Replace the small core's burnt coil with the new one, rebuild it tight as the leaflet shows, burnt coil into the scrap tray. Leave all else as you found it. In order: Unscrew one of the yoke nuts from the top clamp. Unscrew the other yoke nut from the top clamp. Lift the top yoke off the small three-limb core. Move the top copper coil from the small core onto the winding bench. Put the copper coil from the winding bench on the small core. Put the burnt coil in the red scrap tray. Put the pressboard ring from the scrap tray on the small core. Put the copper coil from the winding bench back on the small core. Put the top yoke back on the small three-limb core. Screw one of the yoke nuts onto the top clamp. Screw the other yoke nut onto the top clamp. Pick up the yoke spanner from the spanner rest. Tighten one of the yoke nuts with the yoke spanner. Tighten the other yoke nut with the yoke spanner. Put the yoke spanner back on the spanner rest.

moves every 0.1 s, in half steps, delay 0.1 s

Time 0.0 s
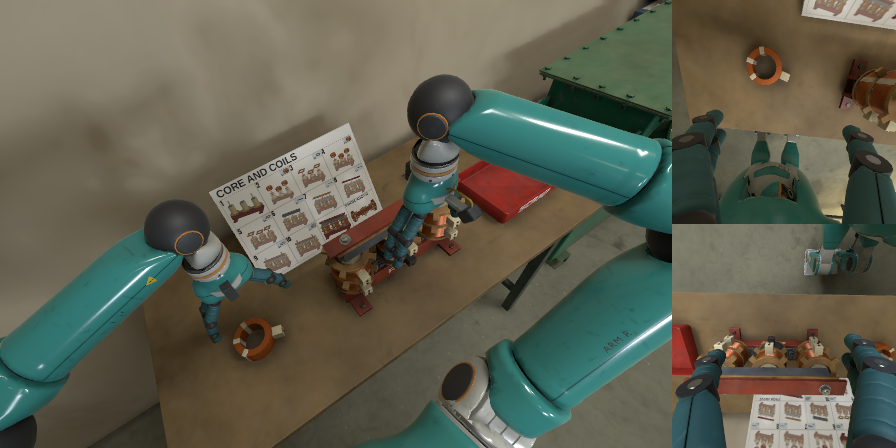C550 R521608328499600500418499442126t500425646i512574647m488574647e583574295 L440621307500600500582500557126t500575645i512426647m488426647e391581253

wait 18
R500498500t500501500i500499500m500499500 L500498500t500499500i500501500m500501500
R500490500t500509500i500491500m500491500 L500490500t500491500i500509500m500509500
R500484500t500512500i500488500m500488500e498502509 L500482500t500488500i500512500m500512500
R500488500t500511500i500489500m500489500 Lt500489500i500511500m500511500
Rt500508499i500490499m500490499 L500496500t500492500i500511500m500511500
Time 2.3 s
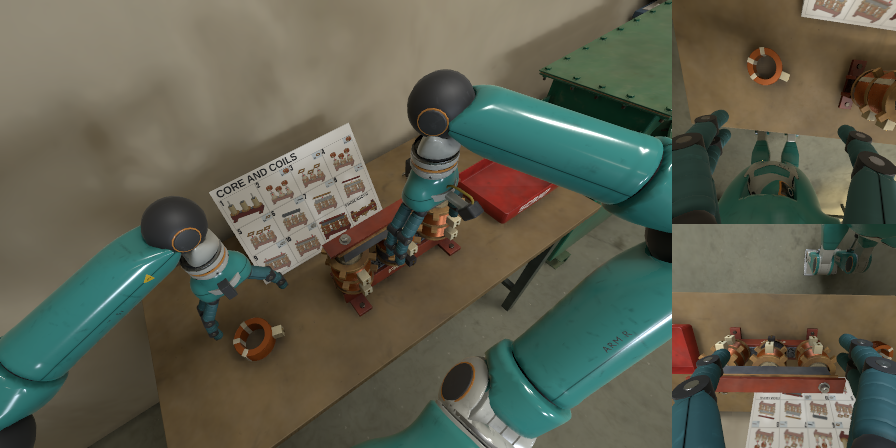C550 R520606328499600500418499442116t500433646i512566647m488566647e583574296 L440619307500600500582500557116t500567646i512434647m488434647e392580253

Rt500507500i500489500m500489500 Lt500493500i500511500m500511500
Rt500506500i500489500m500489500 Lt500494500i500511500m500511500
Rt500506500i500488500m500488500 Lt500494500i500511500m500511500
Rt500507499i500489496m500489496 Lt500494500i500511497m500511497
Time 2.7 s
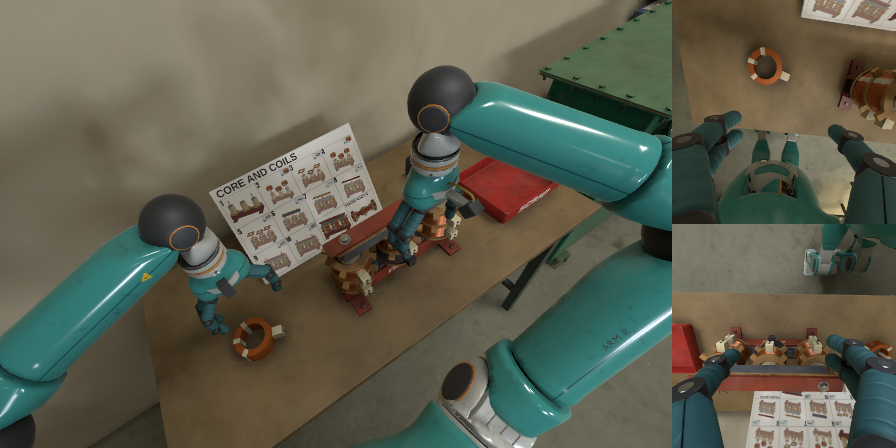C550 R521605328499600500418499442093t500442646i512553647m488553647e583574296 L440619307500600500582500557094t500558646i512447647m488447647e392580253

R500496500t500508500i500489492m500489492e501502506 L500498500t500493500i500511493m500511493
R500488500t500508500i500487485m500487485e505508523 L502488500t500492500i500512487m500512487e499500506
R502474500t500509497i500488487m500488487e507502533 L502474500t500491497i500512486m500512486e500496510
R502462500t500509494i500489492m500489492e506488529 L502462500t500491494i500511491m500511491e500484508
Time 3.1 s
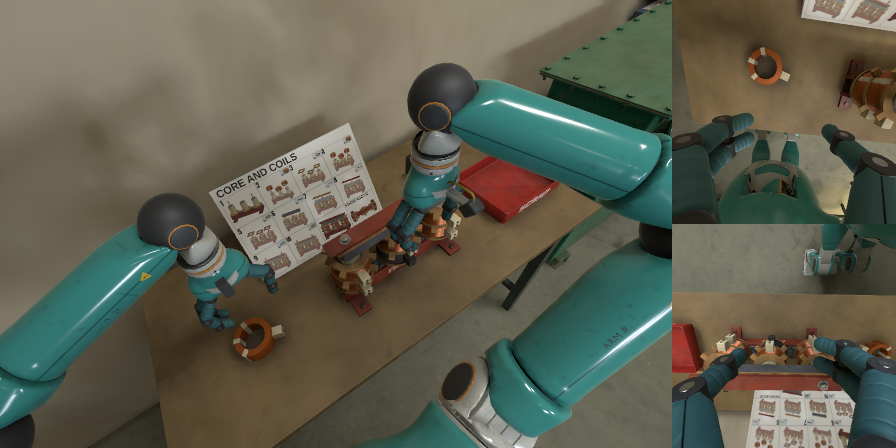C550 R521604328499600500418499442069t500451646i512537639m488537639e583575298 L440618307500600500582500557071t500550646i512462640m488462640e392580254

R502452498502500502500t500509490i500491497m500491497e502474520 L502450498t500491491i500510496m500510496e503474505
R500446498t500512486i500496499m500496499e500466510 L500444498502500502500t500490488i500503499m500503499e507468503
R500450498t500511489i500497499m500497499e499462504 L500450500t500489489i500504499m500504499e506466501
R502456500t500508494e500460502 L500456500t500491492e506466501
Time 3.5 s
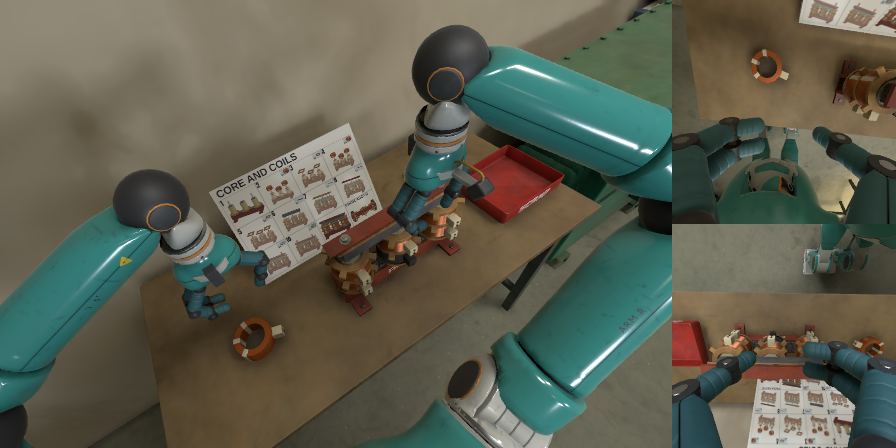C550 R521594328499600501418500442045t500464636i512526631m488526631e584570303 L440607306500600501582500557047t500537637i512474631m488474631e393575255

R502458500t500506498i500499500m500499500e502458500 L502458500t500493497e506464499
R502454500t500498503e501454496 L502454500t500496500i500501500m500501500e507460496
R500456500t500499503i500496499m500496499e503454495 L500456500t500502503i500504499m500504499e507460496
R500456498500502502500t500503500i500499500m500499500e503452493 L500456498t500497500i500501500m500501500e507460494
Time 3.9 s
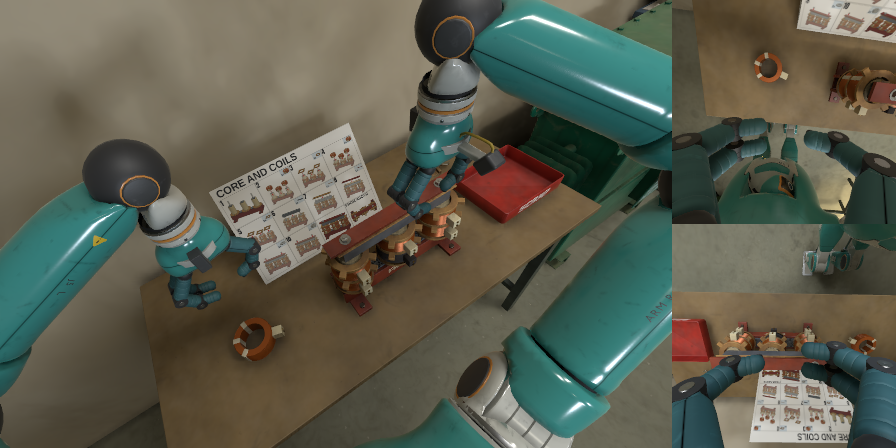C550 R521584328499600501419499442035t500472630i512525630m488525630e583561303 L441597306500600501582500557035t500528630i512476631m488476631e394567254

R500458500e504450489 L500458498t500497499e507460494
R502458500e503448487 L500458500e508458492
R502458500e501446487 L500458500i500499500m500499500e510458492
R500460500e501444485 L500462500e510460492
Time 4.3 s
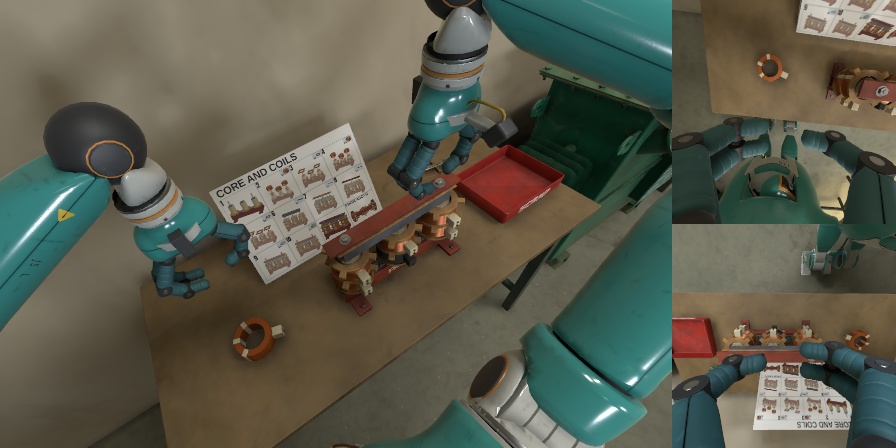C550 R521575327498600501418499443032t500475630i512523630m488523630e584550300 L441588306500600501582500557031t500525630i512477630m488477630e396558253

R498466500e500442484 L500468502e512464491
R498476502500500498500e502444483 L498478502e510470490
R499490504e498462492 L497492503498500498500e507486494
R497502505498500498500e498488502 L497506505e502502502
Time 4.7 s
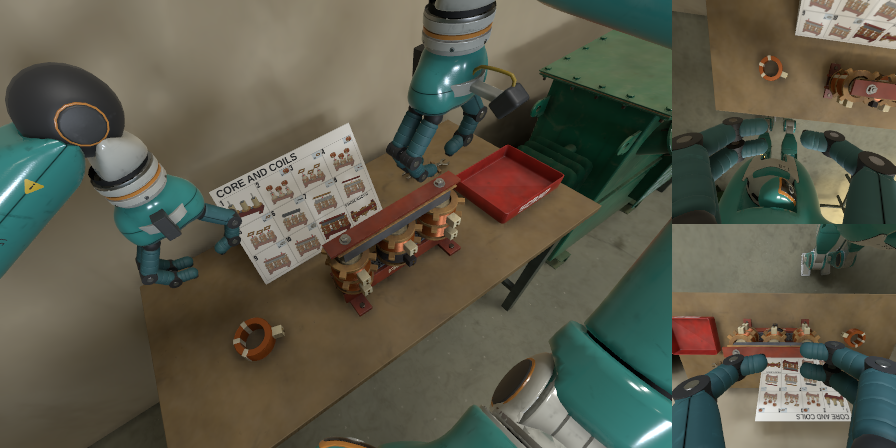C550 R521567328499600501418499443031t500475630i512523630m488523630e584537297 L441581306500600501582500557031t500525629i512476630m488476630e398550251

R497506505
hold
hold
hold
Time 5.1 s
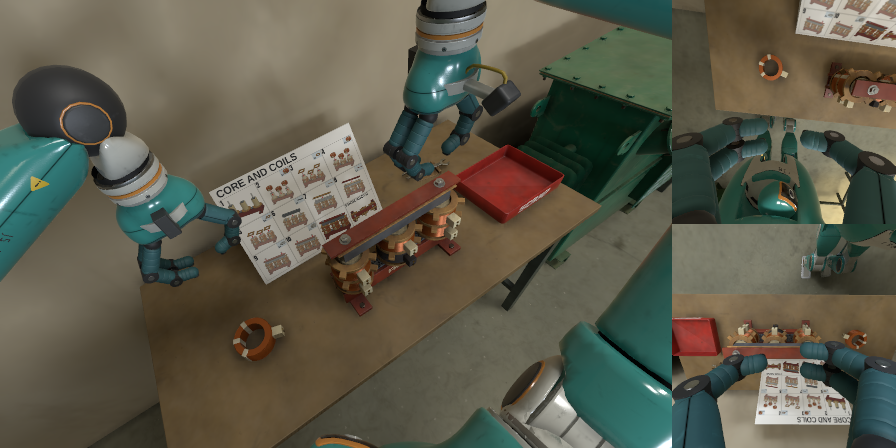C550 R520568329500600499418499443031t500475630i512523630m488523630e584536297 L440582307501600499582500557031t500525629i512476630m488476630e399551251

hold
B500497500
B499493499
B498489499
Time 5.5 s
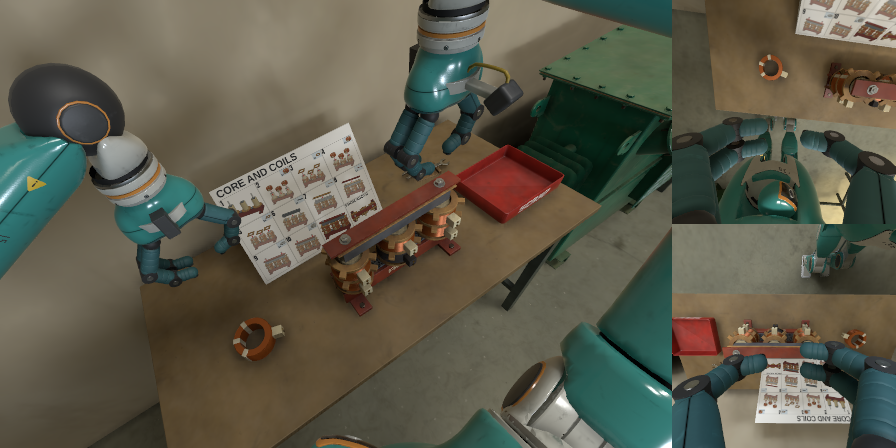C550 R520568328500600499418500443031t500475630i512523630m488523630e584536297 L440582307501600500582500557031t500525629i512476630m488476630e399550251

B498486499
B498482498
B497479497
B497476497
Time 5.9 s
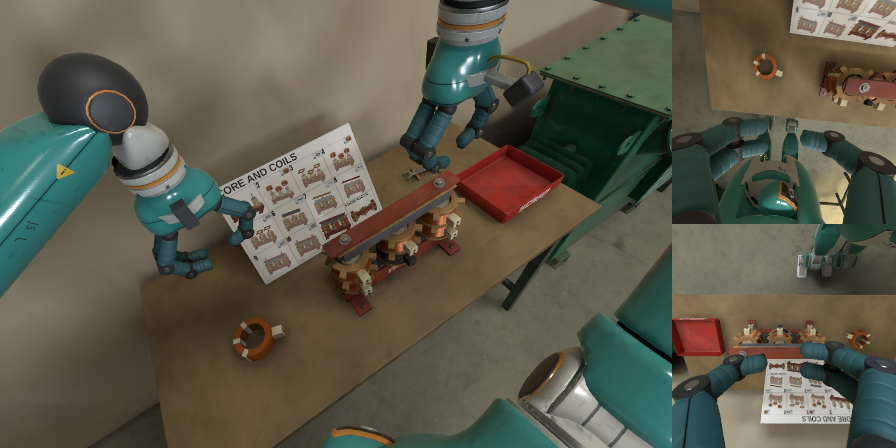C550 R526568331500600500418500443031t500475630i512523630m488523630e590536300 L446581310501600500582500557032t500525629i512476630m488476630e404550254

B497473498
B496471497
B496469497
B495466497
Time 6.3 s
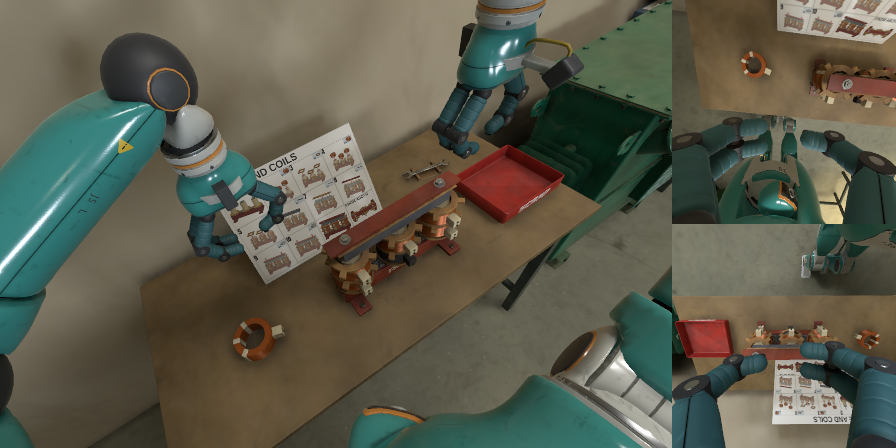C550 R537568336500600500417500444031t500475630i512523630m488523630e600536304 L457581316501600500583500556032t500525629i512476630m488476630e415550261

B495464497
B495463496
B495462496
B495461496
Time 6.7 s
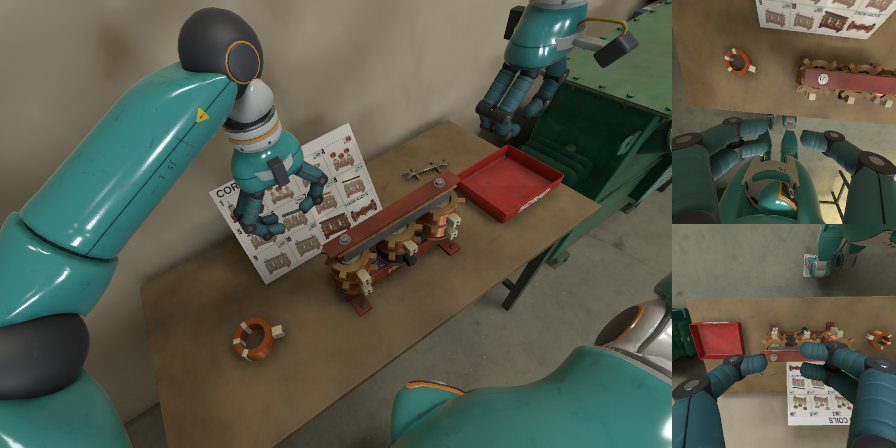C550 R552568343500600500417499445031t500475630i512523630m488523630e615536310 L472581323500600500583500555032t500525629i512476630m488476630e429550268

B495461496
B495461496
B495461496
B495461496
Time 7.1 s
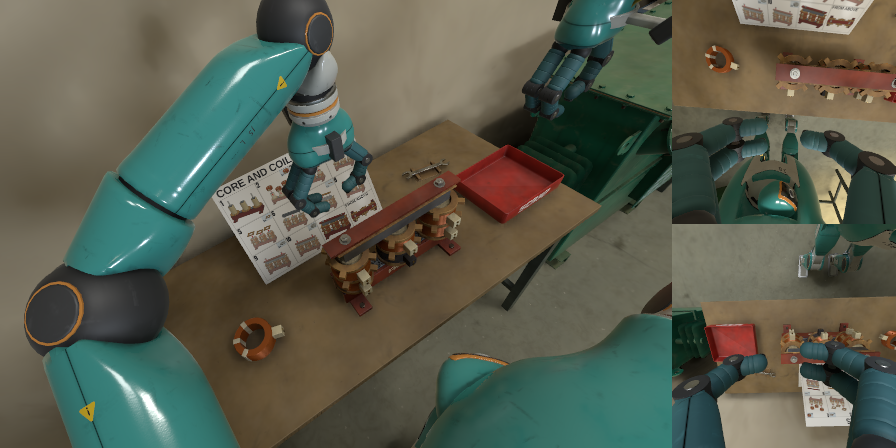C550 R569568350500600500416499446031t500475630i512523630m488523630e631536317 L488581331500600500584500554032t500525629i512476630m488476630e445550277

B495463496
B495464496
B495466496
B496468497
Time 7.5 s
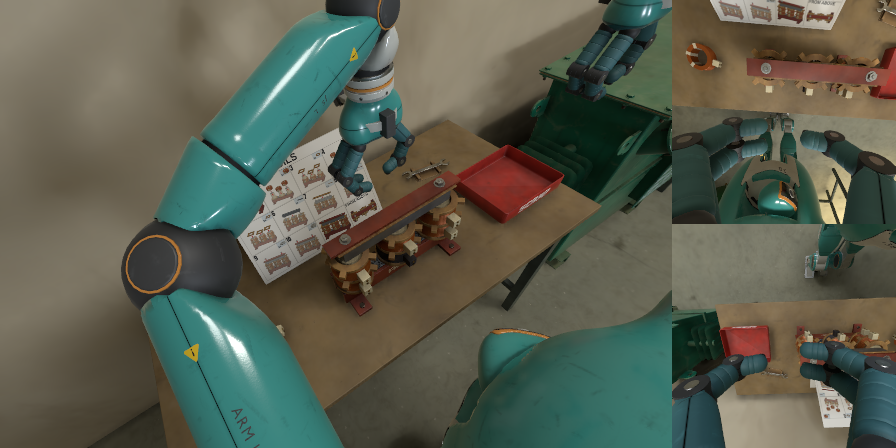C550 R585568357500600499415499447031t500475630i512523630m488523630e647536323 L504581339500600500585500553032t500525629i512476630m488476630e460550285

B496470497
B496473497
B497476497
B498479498
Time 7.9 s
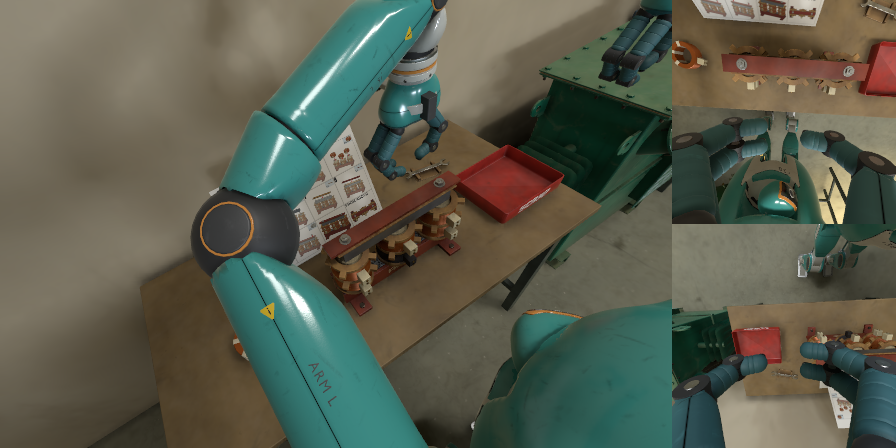C550 R598568362500600499415499447031t500475630i512523630m488523630e660536327 L517581345500600500585500553032t500525629i512476630m488476630e472550292

B498482499
B498485499
B498489499
B499493499
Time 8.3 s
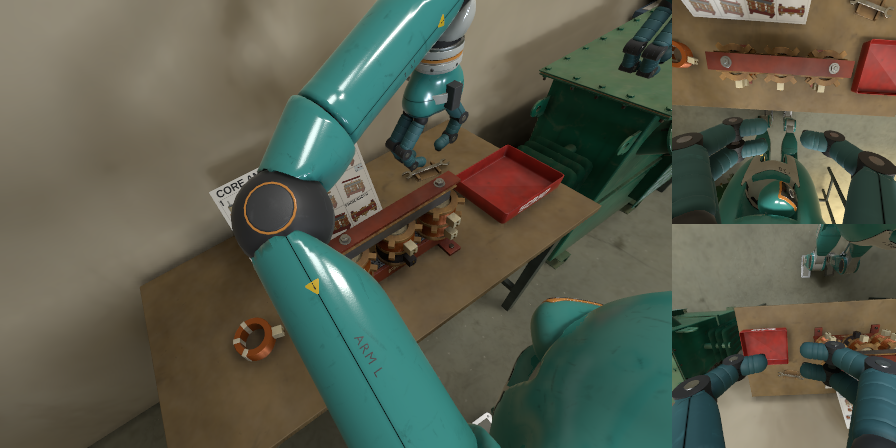C550 R606568365500600499415499448031t500475630i512523630m488523630e667536330 L525581349500600500585500552032t500525629i512476630m488476630e480550295

hold
hold
hold
E511504
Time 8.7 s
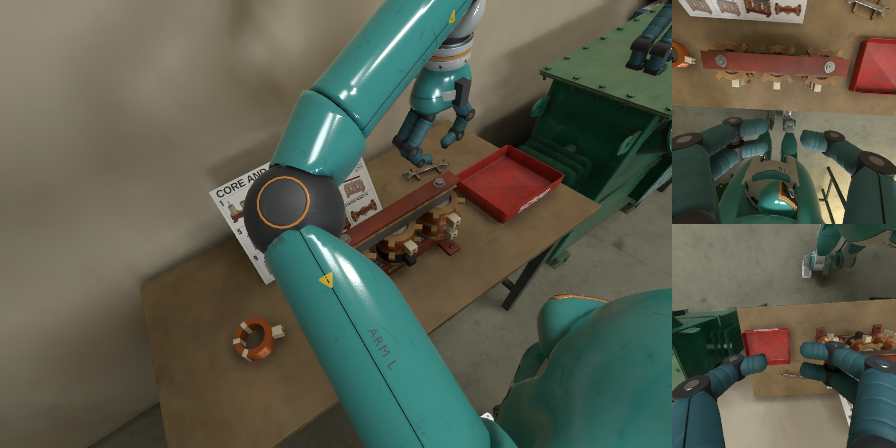C550 R608568366500600500415499448031t500475630i512523630m488523630e669536331 L526581349500600500585500552032t500525629i512476630m488476630e481550296

E537513
E571525
E603536
E623544
